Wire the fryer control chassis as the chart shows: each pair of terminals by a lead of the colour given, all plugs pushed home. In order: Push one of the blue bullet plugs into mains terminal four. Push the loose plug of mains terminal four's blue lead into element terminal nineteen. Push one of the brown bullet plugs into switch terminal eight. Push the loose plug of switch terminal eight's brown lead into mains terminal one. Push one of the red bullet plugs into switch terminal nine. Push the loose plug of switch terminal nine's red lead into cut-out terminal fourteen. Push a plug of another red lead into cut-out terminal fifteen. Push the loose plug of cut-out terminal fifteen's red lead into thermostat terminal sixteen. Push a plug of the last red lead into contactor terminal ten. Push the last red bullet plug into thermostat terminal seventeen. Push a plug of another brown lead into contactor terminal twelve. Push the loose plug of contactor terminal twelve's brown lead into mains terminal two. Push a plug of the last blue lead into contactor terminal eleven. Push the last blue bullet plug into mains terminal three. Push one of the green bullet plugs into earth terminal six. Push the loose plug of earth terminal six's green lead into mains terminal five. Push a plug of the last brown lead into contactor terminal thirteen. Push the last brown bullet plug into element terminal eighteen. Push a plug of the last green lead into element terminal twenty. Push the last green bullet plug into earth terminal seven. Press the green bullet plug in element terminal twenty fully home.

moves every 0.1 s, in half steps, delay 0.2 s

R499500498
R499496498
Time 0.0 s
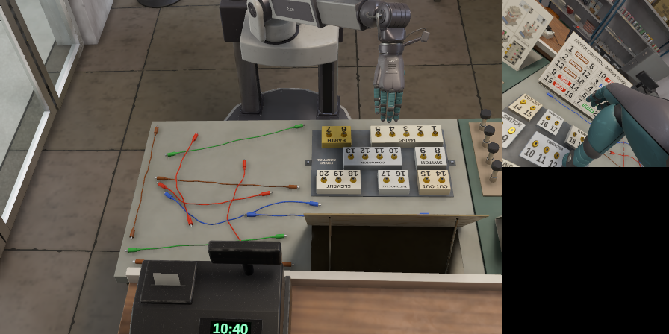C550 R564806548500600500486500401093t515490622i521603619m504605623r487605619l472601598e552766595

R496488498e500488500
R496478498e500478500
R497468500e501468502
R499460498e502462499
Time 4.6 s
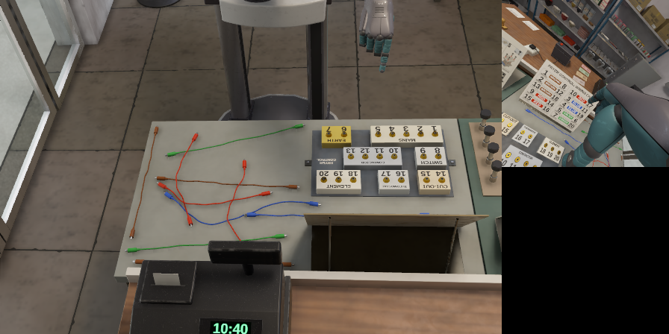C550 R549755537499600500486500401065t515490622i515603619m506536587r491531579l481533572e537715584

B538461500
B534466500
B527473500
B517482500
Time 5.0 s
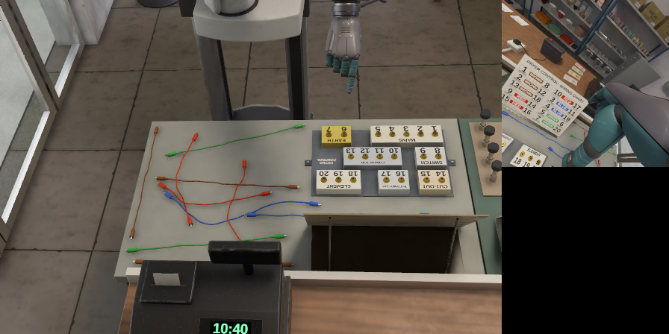C550 R531755523500600500486500401065t515490622i515603619m506536587r491531579l481532571e517715569

B508492500
hold
hold
hold
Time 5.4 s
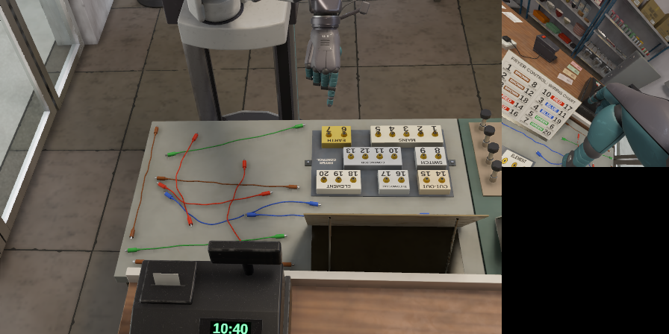C550 R518755514500600500486500401065t515490622i515603619m506536587r491531579l481532571e508715562

hold
R473504496500502500500t500501500i500499500
R455512496500506500500t500505500i500496501
R442530496503508500500t500508500i500493502
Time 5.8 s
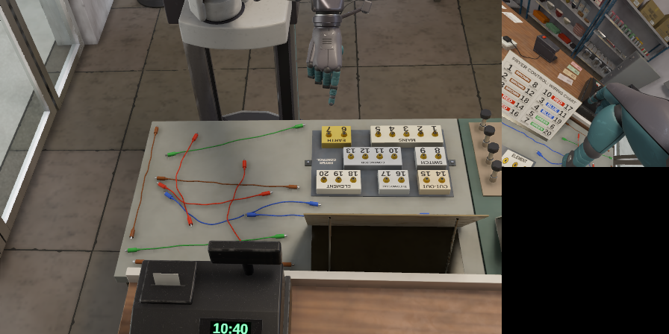C550 R519755514499600500486500401065t515490622i515603619m506536587r491531579l481532571e508715562

R437550495505510503500t500510500i500491503
R439568496506510508500t500510499i500491502
R445578496506508513500t500510494i500490495
R449584495503506519500t500511488i500490489
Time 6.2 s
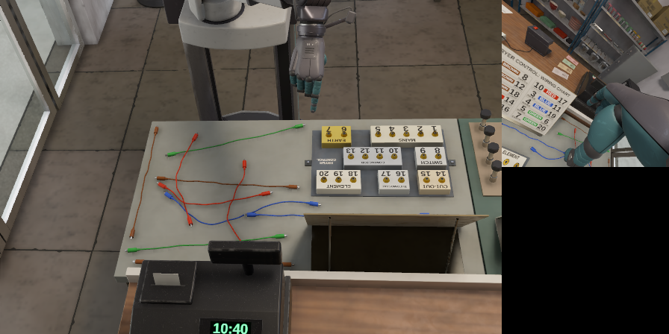C550 R508762514499600502481502402054t515498622i515596621m506536587r491531579l481532571e500721561

R452584496502504522500t500509487i500490484
R453586497502504524500t501509490i501490488
R455586496502502524500t501509493i501490494
R456586497500500526500t501510496i501491499
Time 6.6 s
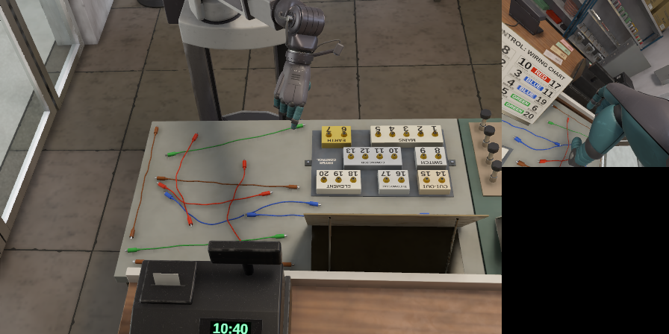C550 R498777514488599505476502403035t515511613i515584614m506536587r491531579l481532571e496736560

R456586497500500528500t500504499i500498499r500500499
R456586497503500529500t501512496i502489495m500499497r500499497l501499497
R456586494503498529500t500501499i500498500m499500500r500500499l501500500
R456586494503496529500t500500499i500498500m500500501
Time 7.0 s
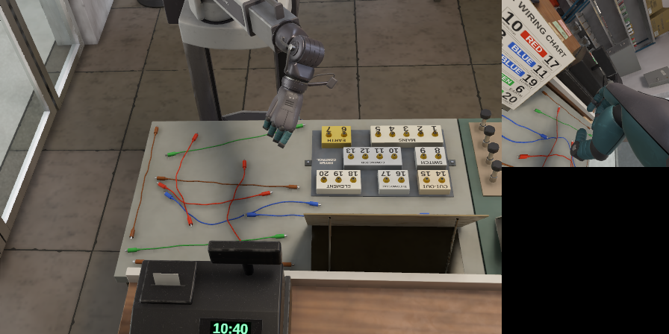C550 R487797513469595506475498403018t517522605i517572606m506536587r491531579l481532571e496755560

R455586496503496529500t501508498i501491498m500499498r500500498l501500499
R456586497505496527500t501500501i500501501m500500501r500500501l501500501
R456586497506496526500r500500501
R455586496508496525500t500495501m500501502
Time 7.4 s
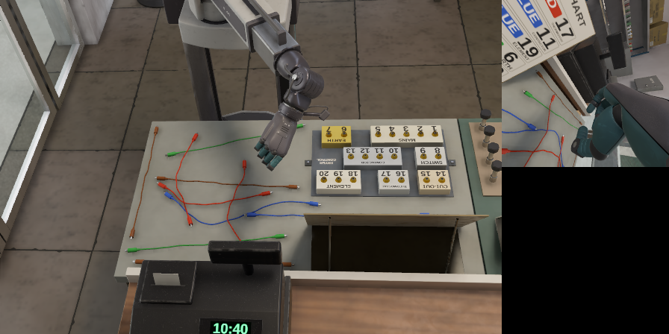C550 R476818513447584508478495403009t517527603i518566604m506536586r491531577l482532570e495775559

R455586496508496525500
R455578496508496519500
R461566496507498515500
R475554498506498511500
